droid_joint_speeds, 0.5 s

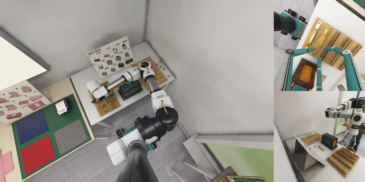R joints 73 20 -90 117 73 -93 97, 438 59 122, 0 -1 -100, 100 0 0, 38, tips 0 -25 199, 22 13 200, -22 13 200. Torso joints 438. Base. Camera 31 -32 1131, 31 -18 -93, -50 -87 0

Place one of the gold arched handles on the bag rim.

[-0.01, -0.03, 0.00, -0.03, -0.01, 0.00, 0.00, 0.78, 0.000, 0.000, 0.000, 0.000, 0.000, 0.000, 0.000, 0.000, 0.000, 0.000, 0.000, 0.000, 0.000]
